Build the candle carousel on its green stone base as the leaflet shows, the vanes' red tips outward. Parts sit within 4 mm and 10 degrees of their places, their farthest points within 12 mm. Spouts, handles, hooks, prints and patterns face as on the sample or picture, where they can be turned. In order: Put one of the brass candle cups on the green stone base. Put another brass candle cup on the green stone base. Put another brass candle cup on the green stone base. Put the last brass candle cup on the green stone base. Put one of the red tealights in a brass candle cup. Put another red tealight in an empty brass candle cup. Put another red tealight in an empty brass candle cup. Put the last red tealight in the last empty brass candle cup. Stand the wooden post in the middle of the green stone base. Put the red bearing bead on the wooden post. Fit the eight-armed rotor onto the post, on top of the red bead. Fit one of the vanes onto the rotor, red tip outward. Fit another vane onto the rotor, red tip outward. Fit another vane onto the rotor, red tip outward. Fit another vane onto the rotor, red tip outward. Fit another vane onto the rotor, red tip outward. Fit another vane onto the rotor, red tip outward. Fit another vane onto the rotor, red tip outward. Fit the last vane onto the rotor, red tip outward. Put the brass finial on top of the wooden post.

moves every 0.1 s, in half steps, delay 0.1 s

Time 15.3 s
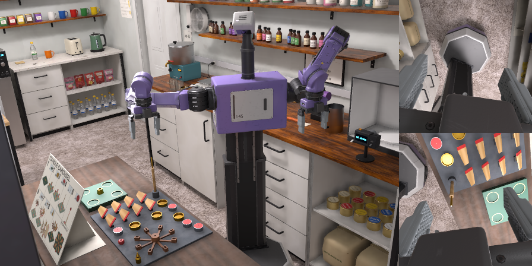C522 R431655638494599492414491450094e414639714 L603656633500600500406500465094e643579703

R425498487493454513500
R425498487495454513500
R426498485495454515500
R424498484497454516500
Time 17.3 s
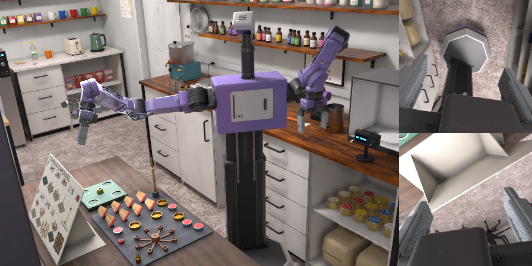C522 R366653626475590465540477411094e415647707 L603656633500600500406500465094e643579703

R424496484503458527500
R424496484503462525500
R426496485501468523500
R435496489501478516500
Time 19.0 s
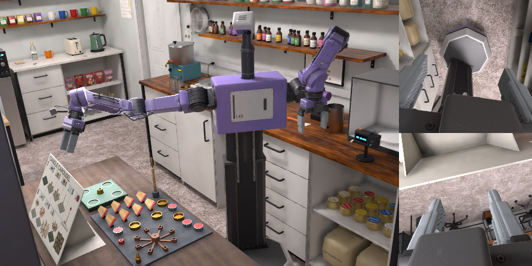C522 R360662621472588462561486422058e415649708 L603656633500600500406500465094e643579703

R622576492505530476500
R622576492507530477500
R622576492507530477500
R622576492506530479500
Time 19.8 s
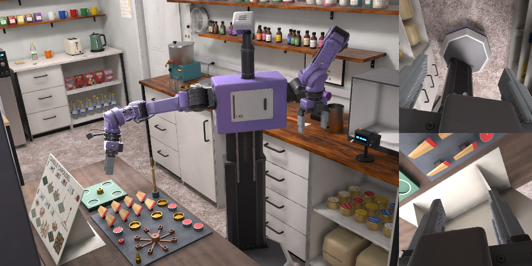C522 R400687618482595476526481405058e415651713 L603656633500600500406500465094e643579703

R622576494510532482500
R620574492509532484500
R620574492509532484500
R620574492511532484500
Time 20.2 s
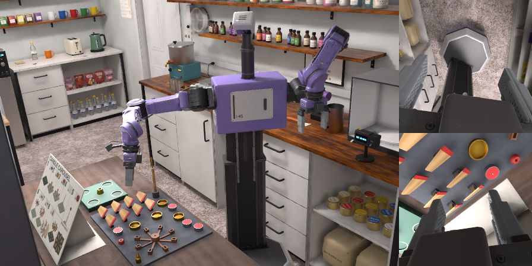C522 R420700616488598484506484401058e415648707 L603656633500600500406500465094e643579703

R620572494511532484500
R620572494511534486500
R620572494511534486500
R620572494513532488500
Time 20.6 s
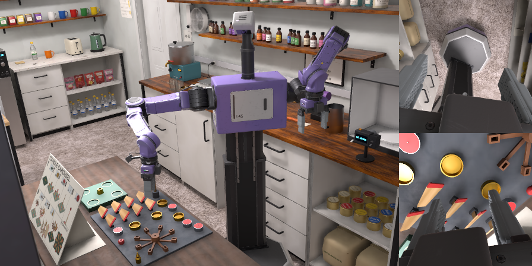C522 R437710615493599491489490401058e415644699 L603656633500600500406500465094e643579703

R614572493513530488500
R597570493510524492500
R577566495506518493500
R547558497
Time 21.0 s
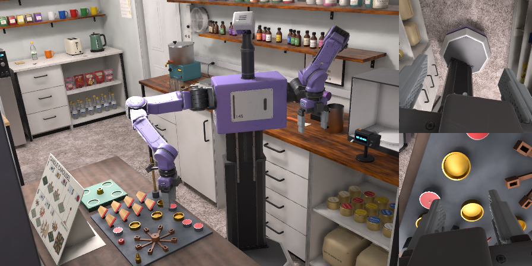C522 R458724614498600500470499405058e420639681 L603656633500600500406500465094e643579703

R523544499
R506528499
hold
hold
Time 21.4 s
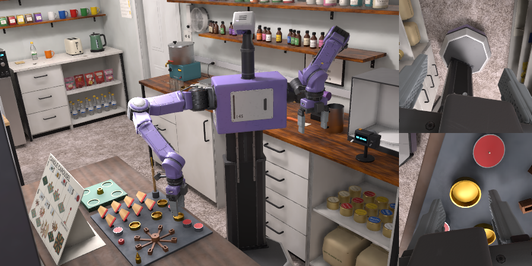C522 R462731614500600500467500406058e422639677 L603656633500600500406500465094e643579703

hold
hold
R500514500
R500528500
R500538500
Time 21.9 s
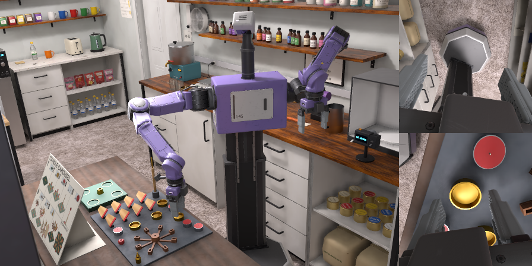C522 R462732613500600500467500406058e422639677 L603656633500600500406500465094e643579703

R500536500
R500524500
hold
hold
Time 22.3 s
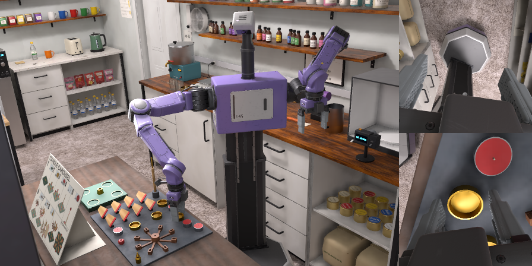C522 R462738613500600500467500406058e424640674 L603656633500600500406500465094e643579703

hold
R500500500500500500481
hold
hold
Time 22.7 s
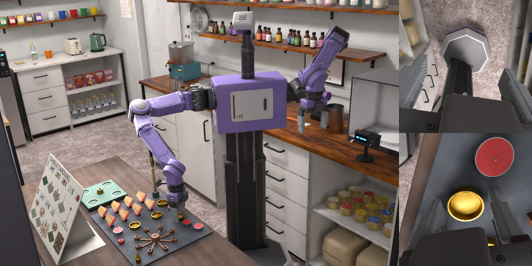C522 R462738613500600500467500406044e424640674 L603656633500600500406500465094e643579703

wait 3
R500482500
R500460500
R500426500
R495404503
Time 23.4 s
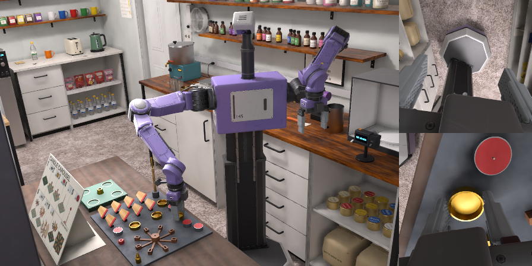C522 R462735613500600500467500406044e422639677 L603656633500600500406500465094e643579703

R465408513
R429430526
R396462538
R377484542
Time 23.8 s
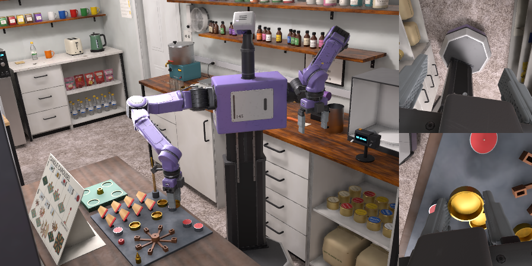C522 R456720616500600499467500406044e417640689 L603656633500600500406500465094e643579703

R370496547
R368500549
R370500549
R368500549
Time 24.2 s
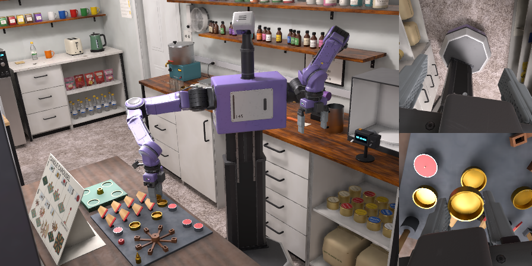C522 R434719623501600500467500406044e415648705 L603656633500600500406500465094e643579703

R368500549
R366500546
R368500547
R368500547
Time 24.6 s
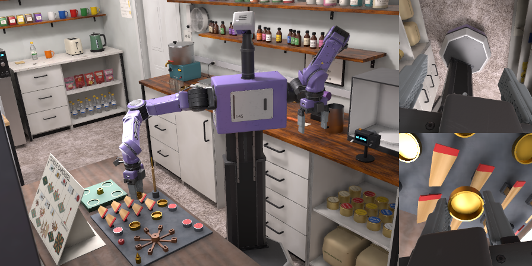C522 R413719631501600500467500406044e415653715 L603656633500600500406500465094e643579703

R368500549
R368500549502500502500
R370502547
R370504547
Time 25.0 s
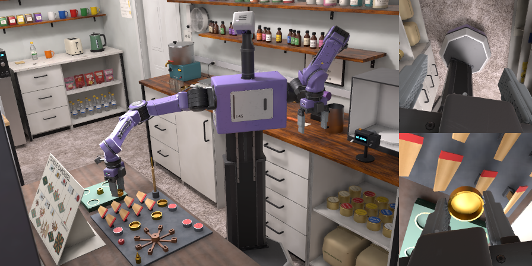C522 R391719639501600500467500406044e416654718 L603656633500600500406500465094e643579703

R377510544
R385518542
R405534534
R425546526
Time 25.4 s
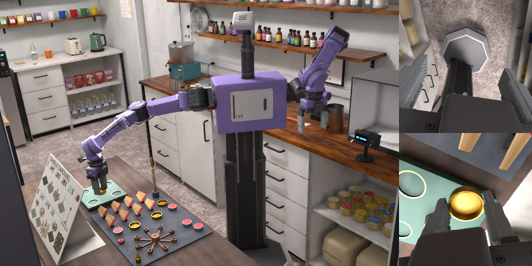C522 R371721646501600500467501406044e416654715 L603656633500600500406500465094e643579703

R454548515
R476540507
R491526502
hold
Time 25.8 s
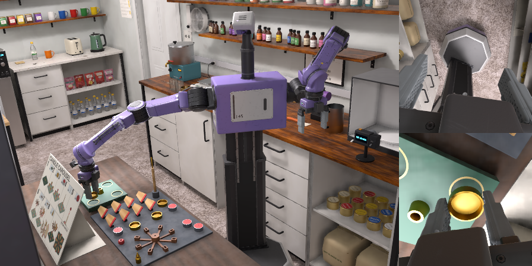C522 R363729649500600501467501406044e415653711 L603656633500600500406500465094e643579703

R500502500500500500500
hold
hold
hold
R500510500
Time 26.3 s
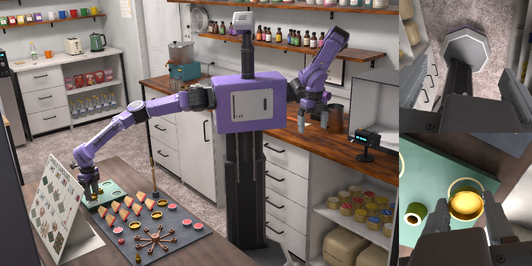C522 R363730649500600501467501406044e415653710 L603656633500600500406500465094e643579703

R498520500500500498500
R498526500
R498524500
R498520500
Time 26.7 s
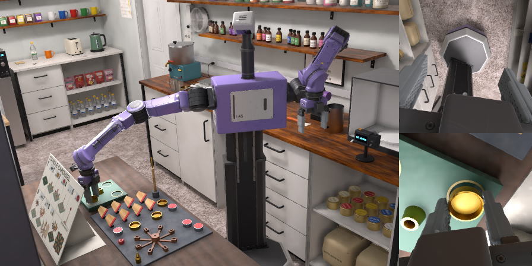C522 R363733649501600501467501406044e415652708 L603656633500600500406500465094e643579703

R500516500
hold
hold
hold
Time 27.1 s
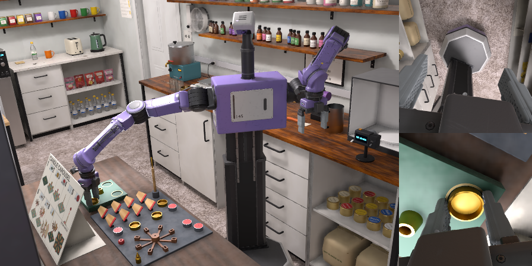C522 R363736649501600501467501406044e415651707 L603656633500600500406500465094e643579703

hold
R500500500500500500514
hold
hold
hold
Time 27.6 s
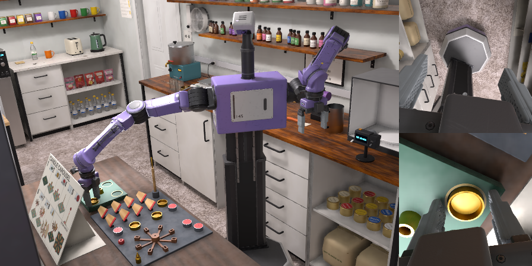C522 R363736649501600501467501406058e415651707 L603656633500600500406500465094e643579703

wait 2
R502484498
R511466498
R537450497500498502500
R568442497500494502500
R595438495501490506500
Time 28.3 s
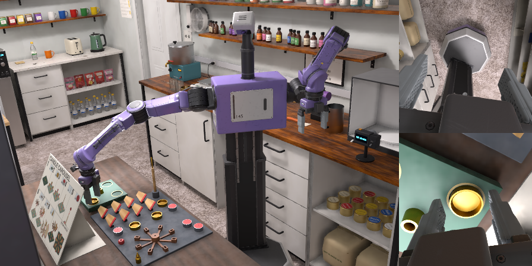C522 R366731648501600501468501405058e415653714 L603656633500600500406500465094e643579703

R610440492500486508500e512520572
R620444492500484508500
R624448491501484506500
R626450491501484506500
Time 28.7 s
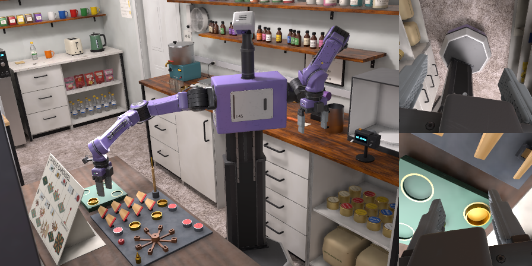C522 R384721647496600500475499403058e417656725 L603656633500600500406500465094e643579703

R629450489501484506500
R629450489501482506500
R629450489501482504500
R629450489503482505500
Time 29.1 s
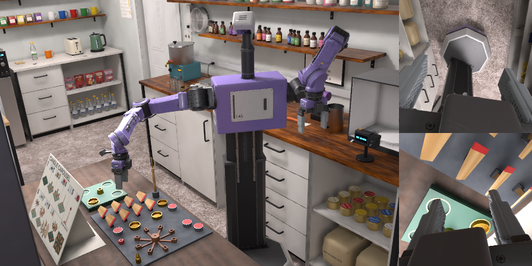C522 R405712645491600500484498401058e418654729 L603656633500600500406500465094e643579703

R629452489503484505500e492484480
R628456491503484507500
R626464491503484507500
R620486492503484505500
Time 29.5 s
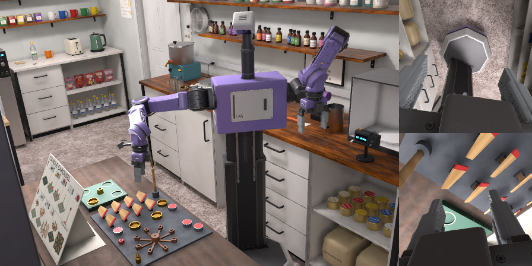C522 R425704643487599500494499400058e416651725 L603656633500600500406500465094e643579703

R607512493504486503500
R572548496
R539576498500496500500
R515594499
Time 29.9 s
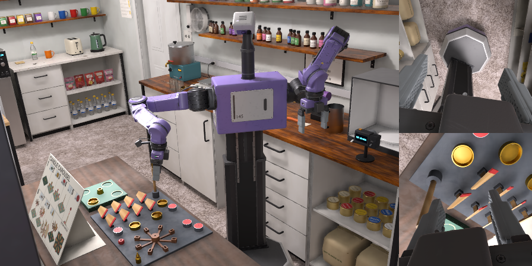C522 R441707642484599500501500400058e415648718 L603656633500600500406500465094e643579703

R504600501
R500594502
R500584502
R500566500
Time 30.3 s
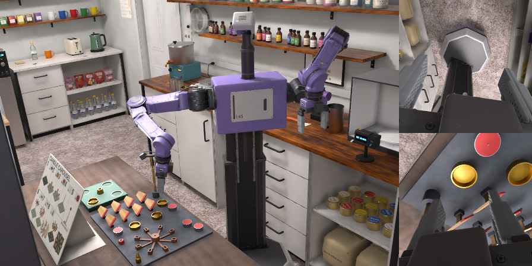C522 R442723642485599500501500400058e415648714 L603656633500600500406500465094e643579703

R500548500
R500528500
hold
hold
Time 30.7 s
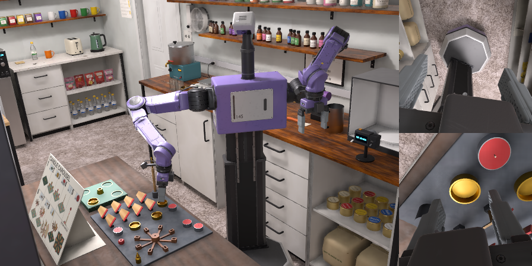C522 R442731642485599500501500400058e415648712 L603656633500600500406500465094e643580703

hold
hold
R500514500
R500528500
R500538500502500500500
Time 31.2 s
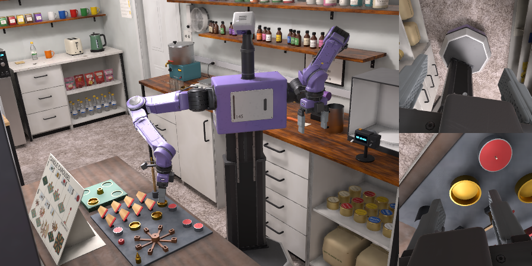C522 R442732642485599500501500400058e415648711 L603656633500600500406500465094e643580703

R498536500
R498524500
hold
hold
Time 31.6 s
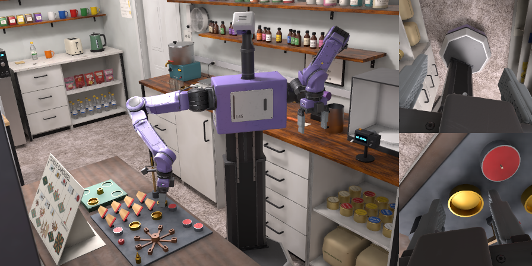C522 R442738642484599501501501400058e415647708 L603656633500600500406500465094e643580703

hold
R502500500500500500481
hold
hold
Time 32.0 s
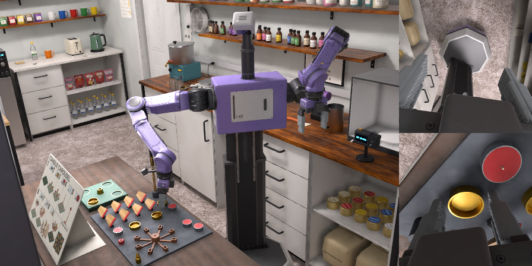C522 R442738642484599501501501400044e415647708 L603656633500600500406500465094e643579703

R500500500
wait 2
R500482500
R500460500
R500426500
R496404499
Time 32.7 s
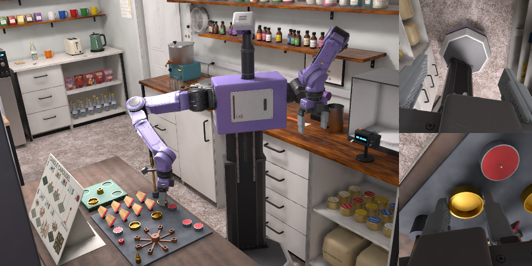C522 R442734642485599500501501400044e415648711 L603656633500600500406500465094e643580703

R469412500498508500500
R439434498498518498500
R423466499498532498500
R420488500499540496500
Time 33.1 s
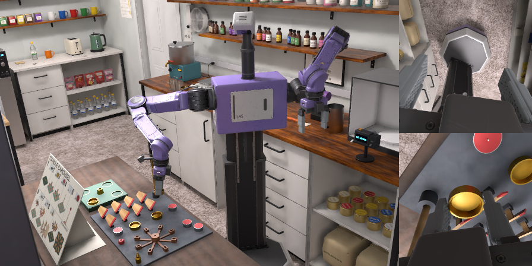C522 R437721642486599500495500400044e415649719 L603656633500600500406500465094e643580703

R426500501496544497500
R432502504496546497500
R433502507496548497500
R434504511497548495500
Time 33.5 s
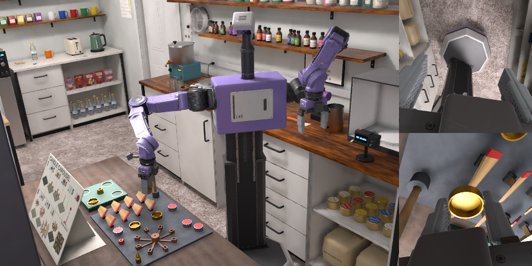C522 R424720642488599502470498405044e416650722 L603656633500600500406500465094e643580703

R432504513499548496500
R432504515499546496500
R433504517498546498500
R436504522498546498500
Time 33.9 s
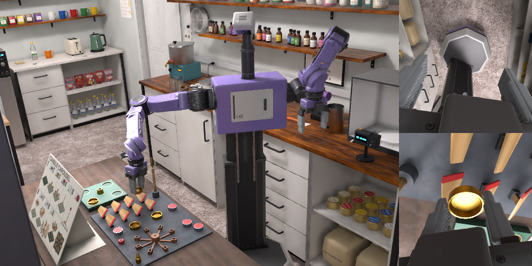C522 R414721644491600504448499415044e416650724 L603656633500600500406500465094e643580703

R438504526500548498500
R439504528500548498500e505508515
R439504530500548498500
R440504533500546498500
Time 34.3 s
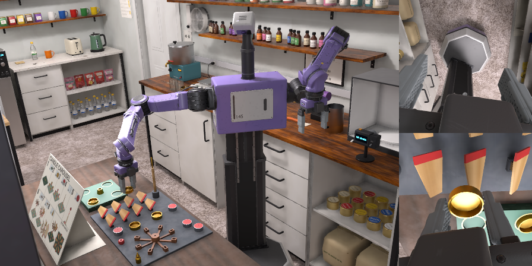C522 R402722648495600506424500435044e417651727 L603656633500600500406500465094e643579703

R441506537500546498500
R445504540502546498500
R448504545502548498500
R450504547502548498500
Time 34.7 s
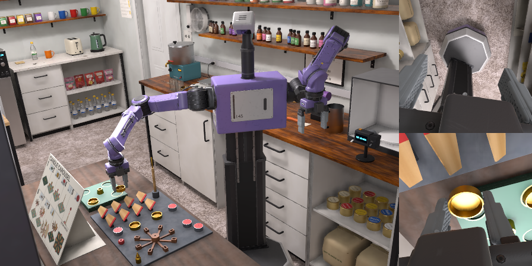C522 R393723654498600507410501457044e418651730 L603656633500600500406500465094e643579703

R451504549502548498500
R453504550504546499500
R455504552504546499500
R458504555504546501500e506500520
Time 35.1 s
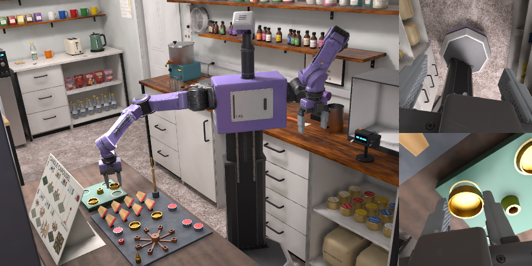C522 R385723663501600509401503484044e418650732 L603656633500600500406500465094e643579703

R460502557504548501500e508504522
R464502558504548501500
R465502560506548499500
R467504561506546499500
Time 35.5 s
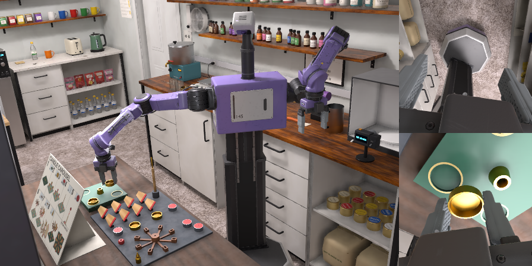C522 R378724672504599511401503512044e420651736 L603656633500600500406500465094e643579703

R469504563506546501500
R471506563506546501500
R473512564506540501500
R475522560504534501500e505504513
